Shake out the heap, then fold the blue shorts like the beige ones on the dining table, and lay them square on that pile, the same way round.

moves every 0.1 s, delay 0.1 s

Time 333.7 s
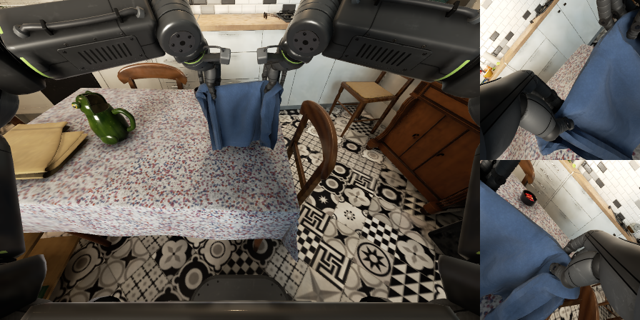C549 R520551361498599512481488597000t520544600i517561605m502545609r489544602l477545592e591521294 L483552361502599512480512403003t513477604i518460605m503461606r489461603l477460592e411520295 E500549

R500467491507501502500e502483488 L499467492507500498500
R500468489508500502500 L499467490508500498500
R501468486509500502500 L499468486509500498500
R500469482510500502500 L500469482510500498500
R500469479510500502500 L500470479510500498500
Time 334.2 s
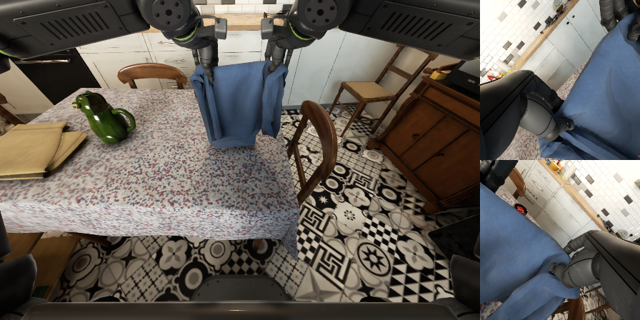C549 R520539358496598521481478596000t520544600i517562605m502545609r489544602l477545592e592514290 L483539359504598521480521404003t513477604i518460605m503461606r489461603l477460592e410514291 E500549

R500470477510500502500 L500471476510500498500
R500472476509501502500e507486482 L500472476509500498500e492485482
R500475477509501502500e506483479 L500475477508500499500e494482479
R501479480507500501500e505484481 L499479480507500499500e495483481
R501484484505500501500 L499483483506500499500
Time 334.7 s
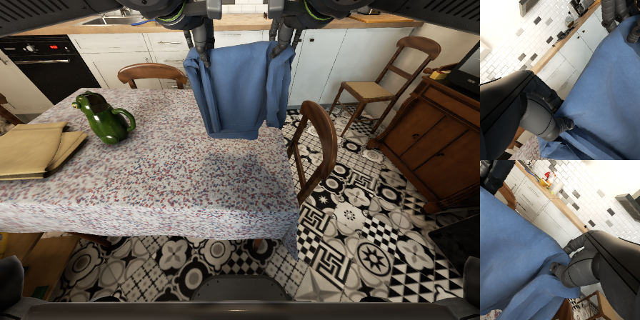C549 R520528351493594534482466592000t520544600i517562605m502545609r489544602l477545592e595510283 L483528351507594533481534408003t513477604i518460605m503460606r489460603l477460592e406509285 E500549

R500489489
hold
R500497497501500500500
L500498498
hold
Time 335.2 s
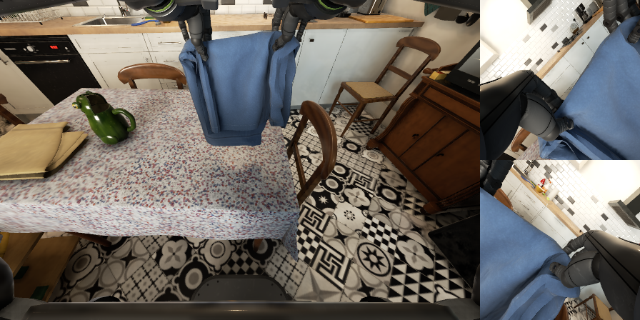C549 R520524347493592538482461591000t520545600i517562605m502545609r489544602l477545592e596507280 L483524347508592538482539410003t513476604i518460605m503460606r489460603l477460592e405506282 E500549

hold
R500499499
hold
R500497499 L500498499
R500493499e499494501 L500493499e501494501
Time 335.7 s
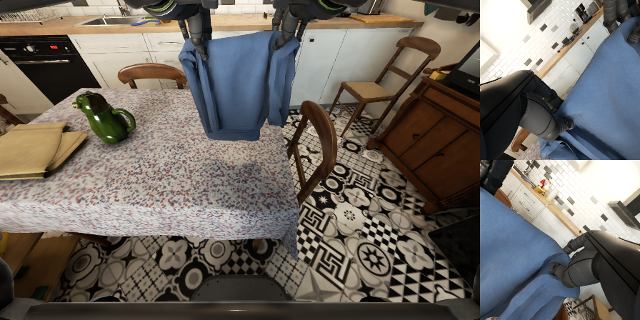C549 R520524347493592538482461590000t520545600i517562605m502545609r489544602l477545592e596507280 L483524347508592538482539410003t513476604i518460605m503460606r489460603l477460592e405506282 E500549

R500486499e499487501 L500486498e501487501
R500477499e499479501 L500478498e500479500
R500470498e499474500 L500470498e501474500
R500466498e498471500 L500466499e501471500
R500465498e499470500 L500465499e502471500
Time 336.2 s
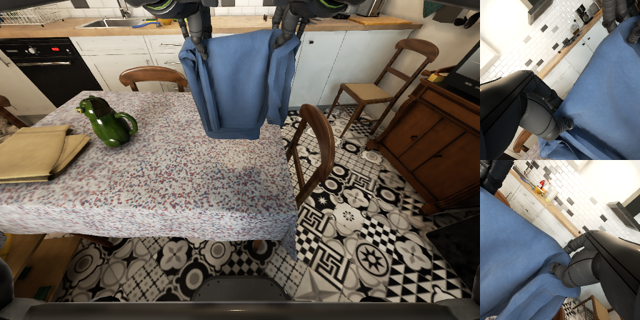C549 R520523347493592538482461590000t520545600i517562605m502545609r489544602l477545592e596507280 L483524347508592538482539410003t513476604i518460605m503460606r489460603l477460592e405506281 E500549

R500468499e499471501 L500469498e501472501
R500470499e499472501 L499470498e500472501
R500471499e500472501 L499471499e500472501
R500471499e500472501 L499470499e500471501
R501469499e500471501 L500469499e501471501
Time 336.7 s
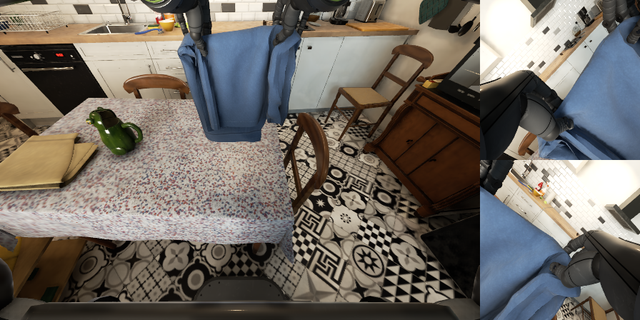C549 R520522347493592538482461590000t520545600i517562605m502545608r489544602l477545592e596506280 L483522347508592538482539410003t513476604i518460605m503460606r489460603l477460592e406506281 E500549

R501469499e500471501 L500470498e501471501
R501469498e500471501 L500470498e501471501
R500470498e499471501 L500470498e500471501
R500470498e499471501 L499470499e500471501
R500472499e500471501 L499472499e500471501
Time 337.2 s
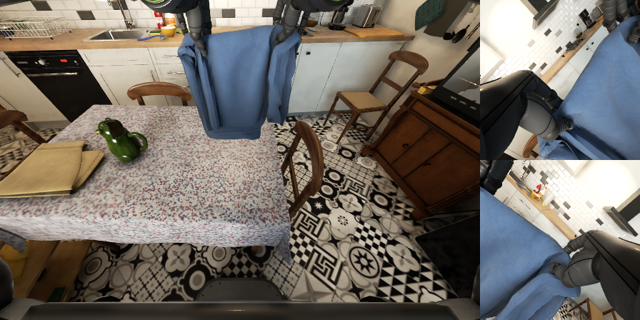C549 R520522347493592538482461590000t520545600i517562605m502545608r489544602l477545592e596507280 L483522347508592538482539410003t513476604i518460605m503460606r489460603l477460592e406506281 E500549

R500476499e501472501 L500477499e499473501
R500484499e501480501 L500484498e499480501
L500491498
hold
hold
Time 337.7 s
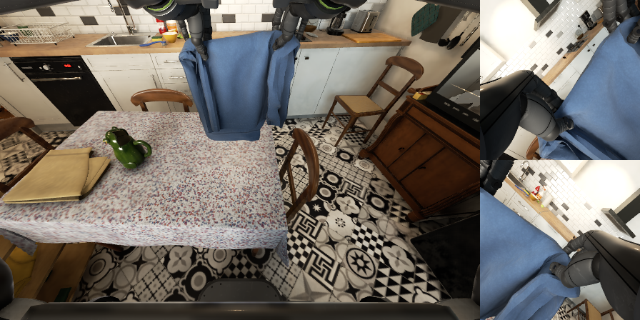C549 R520524347493592538482461590000t520545600i517562605m502545609r489544602l477545592e596507280 L483524347508592538482539410003t513476604i518460605m503460606r489460603l477460592e405506282 E500549

hold
hold
hold
B500503501
B500510503
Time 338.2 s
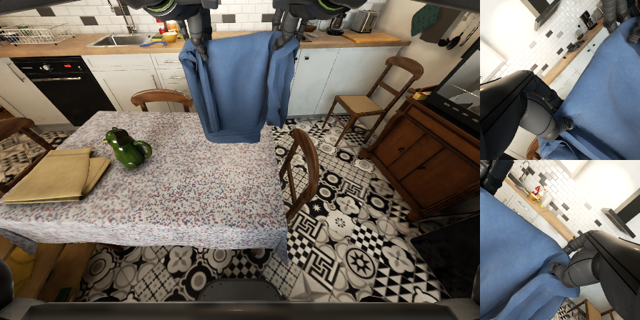C549 R520524347493592538482461590000t520545600i517562605m502545608r489544602l477545592e596507280 L483524347508592538482539410003t513476604i518460605m503460606r489460603l477460592e405506281 E500549

B500518505
B500526508
B500534511
R497498498500501500500 B500541513
B499547514
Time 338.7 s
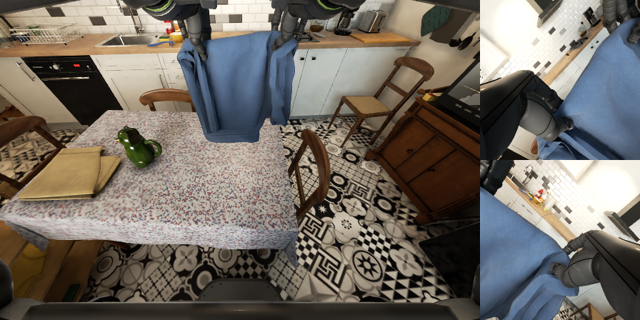C549 R519524347493592538482461590000t520545600i517562605m502545608r489544602l477545592e595507280 L482524347507592538482539410003t513476604i518460605m503460606r489460603l477460592e404506281 E500549

B499552516
B499558518
B499562520
B499566521
B499569522
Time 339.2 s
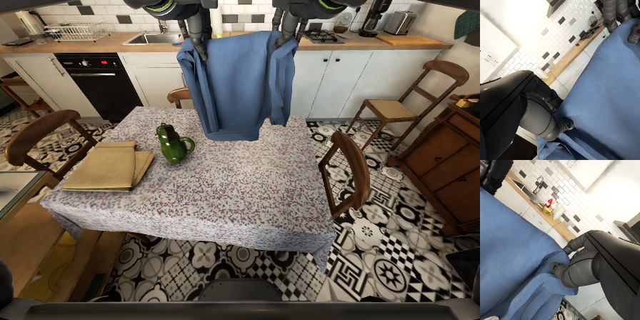C549 R520524347493592538483461590000t520545600i517562605m502545608r489544602l477545592e595507280 L483524347507592538482539410003t513476604i518460605m503460606r489460603l477460592e404506281 E500549

B499571522
B499572522
B499573523
B499572523
B499570522
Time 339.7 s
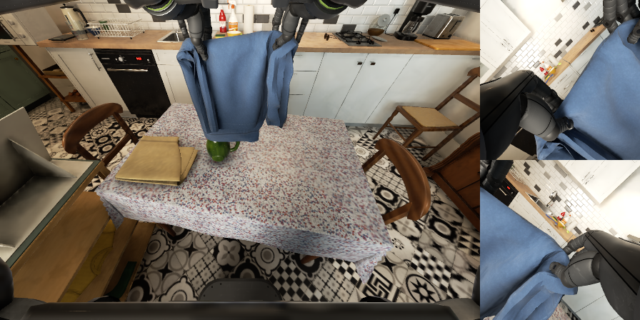C549 R520524347493592538483461590000t520545600i517562605m502545608r489544602l477545592e596507280 L483524347508592538482539410003t512476604i518460605m503460606r489460603l477460592e405506281 E500549

B499567521
B499564520
B499560519
B499556517
B499550515
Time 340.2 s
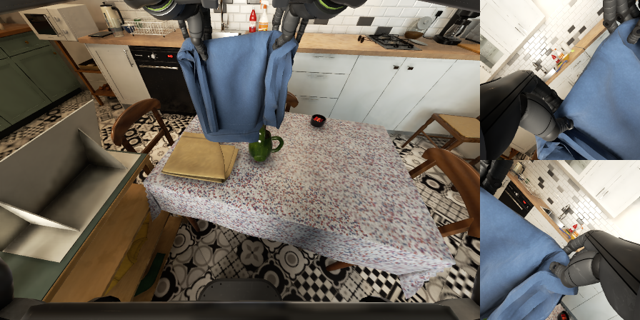C549 R520524347493592538483461590000t521545600i517562605m502544608r489544602l477545592e597507280 L483524347508592538482539410003t512476604i518460605m503460606r489460603l477460592e406506281 E500549

B499543513
B500536512
B500530510
B500522507
B500514504
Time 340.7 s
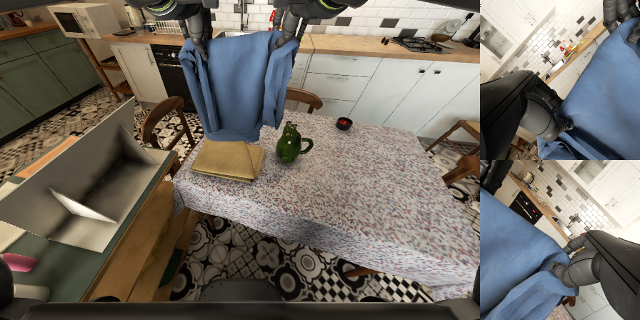C549 R520524347493592538483461590000t521545600i517562605m502544608r489544602l477545592e597507280 L483524347508592538482539410003t512476604i518460605m503460606r489460603l477460592e406506282 E500549

B500506502
hold
hold
E501499
E507493
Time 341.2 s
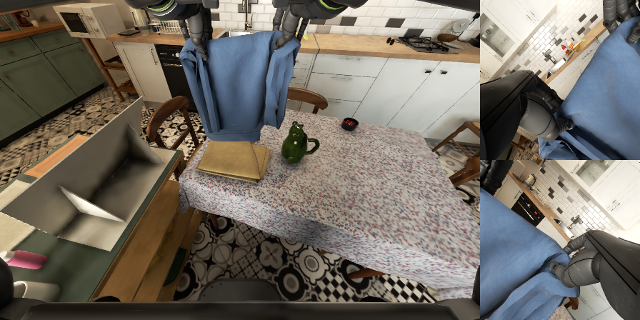C549 R520524347493592538483461590000t521545600i517562605m502544608r489544602l477545592e596507280 L483524347508592538481539410003t512476604i518460605m503460606r489460603l477460592e405506281 E500549

E513487
E513488
hold
hold
hold
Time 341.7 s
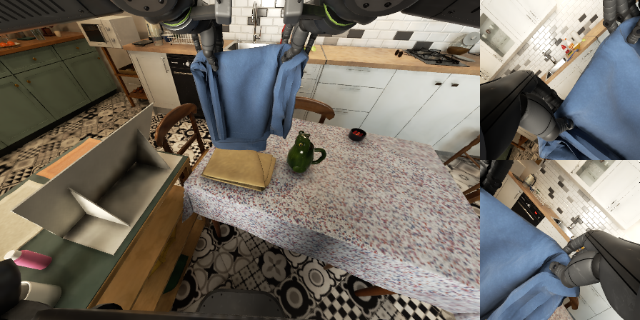C546 R525525345495592539487461591000t521545600i517562605m502544608r489544602l477545592e598508275 L488525347510592538477539411003t512476604i518460605m503460606r489460603l477460592e408507285 E503546

hold
hold
hold
hold
hold
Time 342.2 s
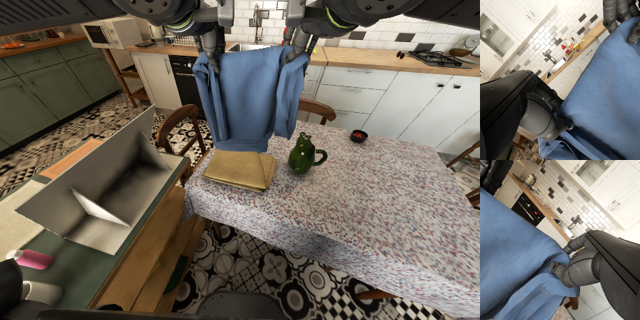C546 R526525345495592539487461591000t521545600i517562605m502544608r489544602l477545592e599508274 L489525347510592538477539411003t512476604i518460605m503460606r489460603l477460592e408507286 E503546

hold
hold
hold
hold
hold
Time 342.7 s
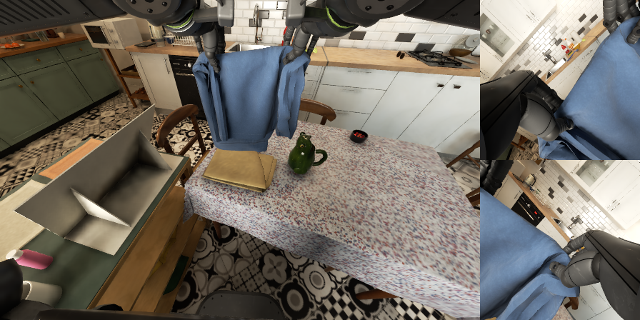C546 R526525345495592539487461591000t521545600i517562605m502544608r489544602l477545592e599508274 L489525347510592538477539411003t512476604i518460605m503460606r489460603l477460592e408507286 E503546

hold
hold
hold
hold
hold
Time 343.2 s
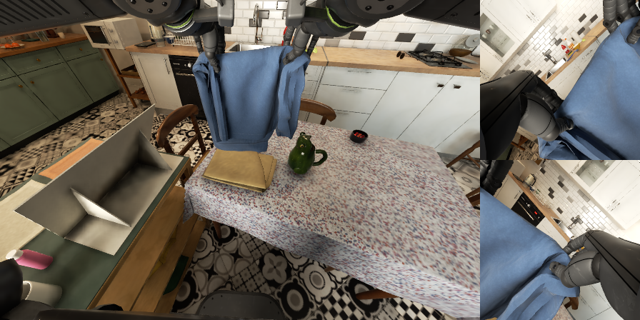C546 R526525345495592539487461591000t521545600i517562605m502544608r489544602l477545592e599508274 L489525347510592538477539411003t512476604i518460605m503460606r489460603l477460592e408507286 E503546

hold
hold
hold
hold
R500501503 L500501503
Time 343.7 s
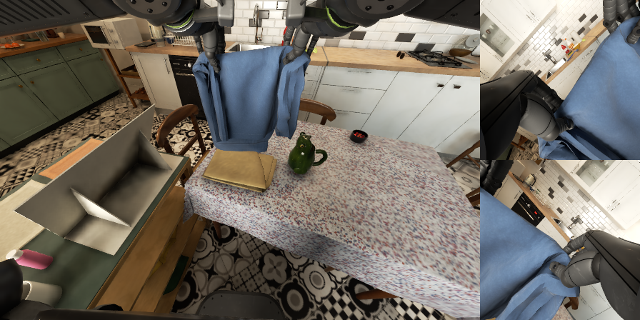C546 R526525345495592539487461591000t521545600i517562605m502544608r489544602l477545592e599508274 L489525347510592538477539411003t512476604i518460605m503460606r489460603l477460592e408507286 E503546

R500504507501501500500 L500504508501501500500
R501509515502501500500 L500509516502501499500
R501512521503502499500 L501512523503502499500
R501516526504502499500 L501516529503502499500
R501518529504502499500 L501517533504503499500
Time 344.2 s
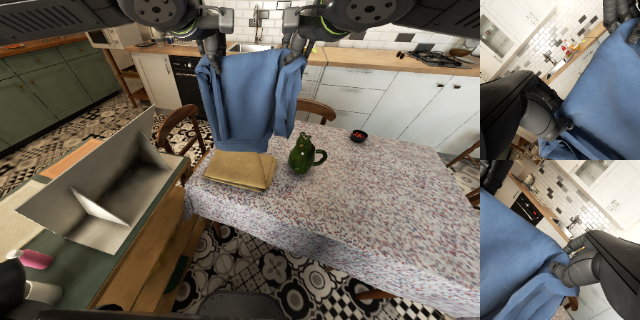C546 R526527349495592540488460591000t521545599i517562605m502544608r489544602l477545592e598509276 L489527352511592539476540412003t512476604i518460605m503460606r489460603l477460592e408509288 E503546

R501519531505502500500t498522484 L501519535504503499500
R502519532505502500500e492510516 L501519536505503498500e505515515
R502520533505502500500e491510516 L502519536505503498500e506514515
R502519533505502499500 L501519536505503498500
R502520533505502499500 L501519536
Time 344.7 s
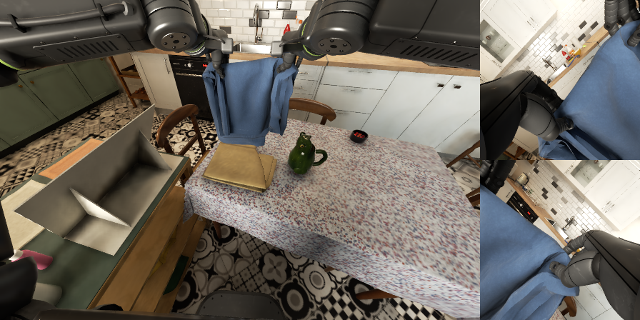C546 R526534362497589545490455589000t521545599i517562605m502544608r489544602l477545592e595513282 L490534365514589543474545414003t512476603i518460605m503460606r489460603l477460592e410515293 E503546

R501519533505502499500 L501519537504502498500
R501520533505502499500 L502520537504503498500
R502520533505502500500 L502519537505503498500
R502520532505502500500e487514517 L501519537505503499500e512517515
R502519532505502500500 L501519537505503499500e514517515
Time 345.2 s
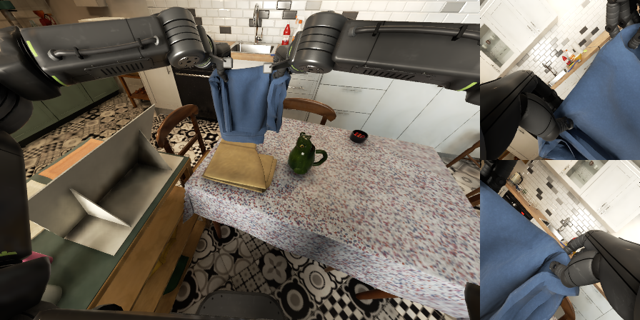C546 R527543375500587550491450586000t521545599i517562605m502544608r489544602l477545592e591518288 L491542380517587546472549418003t512476603i518460605m503460606r489460603l477460592e413521299 E503546

R502519532505502499500 L501519536505503499500e515517515
R501519532505503499500 L501519536505503498500e516518515
R501520533 L502519536505502498500
R501520533504503499500 L501519537505502498500
R501520533505502500500 L502519537505502498500
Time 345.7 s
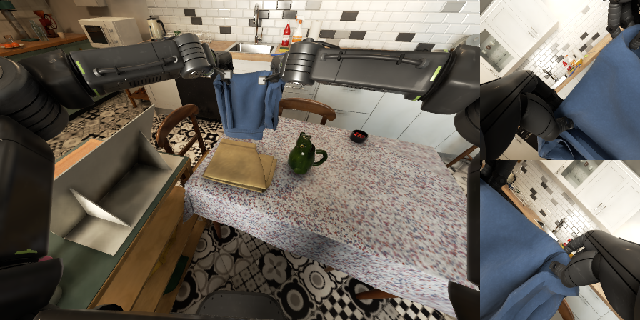C546 R528550389502584555493446584000t521546599i517562605m502543608r489544602l477545592e586523294 L491550395521584550470554422003t512476603i518460605m503460606r489460603l477460592e418527304 E503546

R502519532505502500500 L502519537505503498500
R502519532505502499500 L501518537505503499500
R502519532505502499500 L501518536505503499500
R502520532505502499500e475521516 L501519536504503499500
R501520532505502500500e473522515 L502519536504503498500
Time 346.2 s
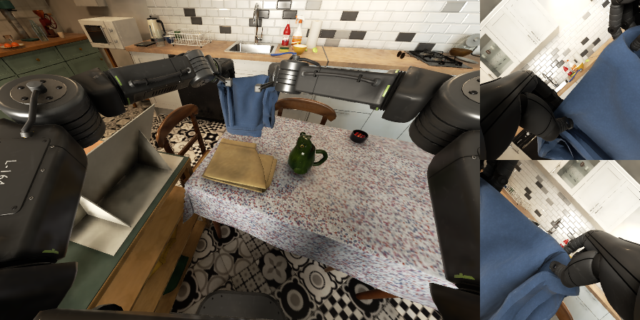C546 R528558402504581559495441581000t521546599i517562605m502543608r489544602l477545592e579531301 L492557410524581554468559426003t512476603i518460605m503460606r489460603l477460592e427535309 E503546

R501518530505502500500e472521514 L502516534505502498500
R502516527505502499500 L502511532506501498500
R502513522504502499500 L502505527506501499500
R501510516 L500509519
R500505510502501500500 L499511509502501499500
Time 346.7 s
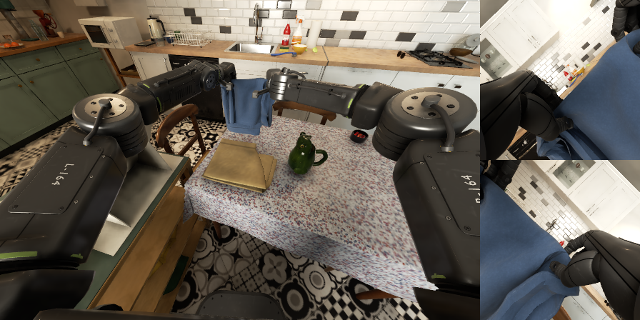C546 R529566414507577563496437578000t521546599i517562605m502543608r489544602l477545592e570538305 L494563424527577557466563430003t513476603i518460605m503460606r489460603l477460592e443545314 E503546

L498511501500500499500
R500500500
R500499498
hold
hold
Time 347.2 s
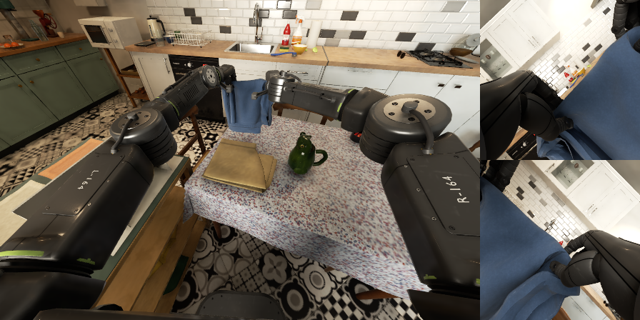C546 R529567417507576564496436577000t521546599i517562605m502543608r489544602l477545592e567541306 L493566427528577558467564431003t513476603i518460605m503460606r489460603l477460592e453550314 E503546

hold
hold
hold
hold
hold
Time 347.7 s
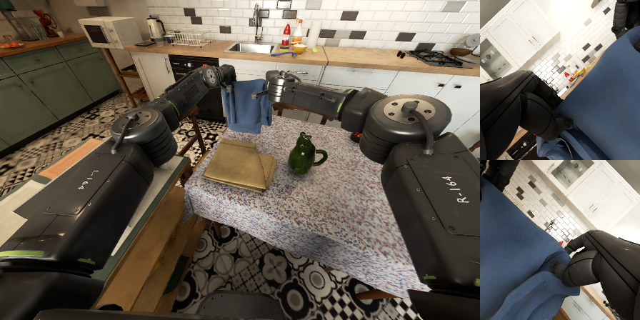C546 R529567417507576564496436577000t521546599i517562605m502543608r489544602l477545592e567541306 L493566427528577558467564431003t513476603i518460605m503460606r489460603l477460592e453550314 E503546

hold
hold
hold
hold
hold
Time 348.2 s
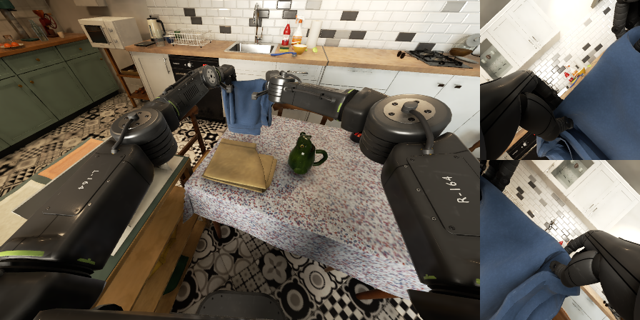C546 R529567417507576564496436577000t521546599i517562605m502543608r489544602l477545592e567541306 L493566427528577558467564431003t513476603i518460605m503460606r489460603l477460592e453550314 E503546

hold
hold
hold
hold
hold
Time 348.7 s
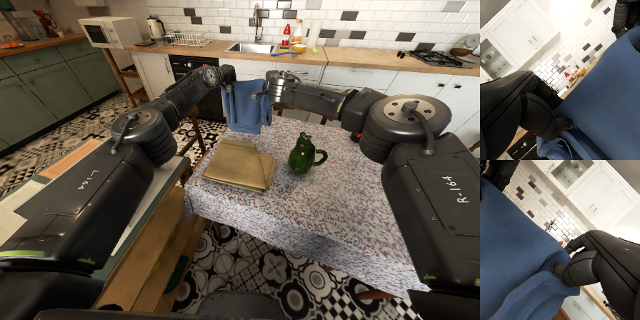C546 R529567417507576564496436577000t521546599i517562605m502543608r489544602l477545592e567541306 L493566427528577558467564431003t513476603i518460605m503460606r489460603l477460592e453550314 E503546

hold
hold
hold
hold
hold
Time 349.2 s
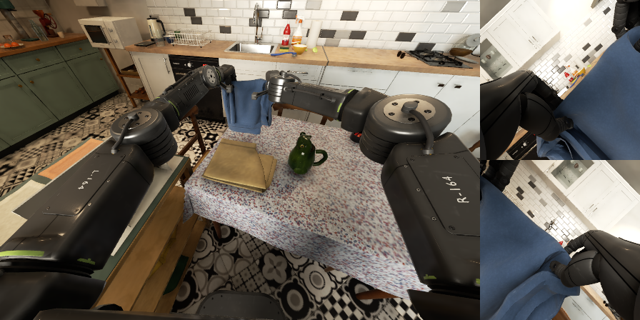C546 R529567417507576564496436577000t521546599i517562605m502543608r489544602l477545592e567541306 L493566427528577558467564431003t513476603i518460605m503460606r489460603l477460592e453550314 E503546

hold
hold
hold
hold
hold
